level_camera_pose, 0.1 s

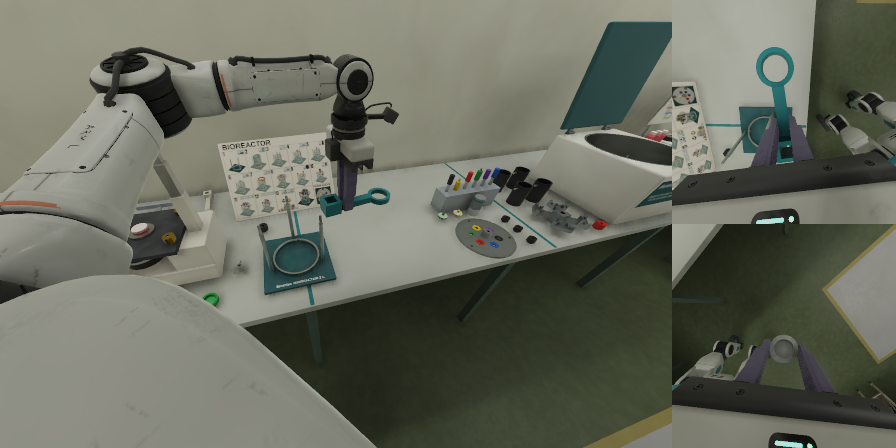R 434 289 7, 0 100 0, 81 0 -59, 50. L 24 328 445, 0 100 1, 40 1 -92, 19. Base. Head 36 42. Camera 1364, 0 67 74, 100 0 0
R609572252500600500581500441050 L506582361500600501540501408019 B500500500 E500500

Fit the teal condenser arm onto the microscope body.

R609572252500600500581500441041 L506582361499600501540501408000 B471500500
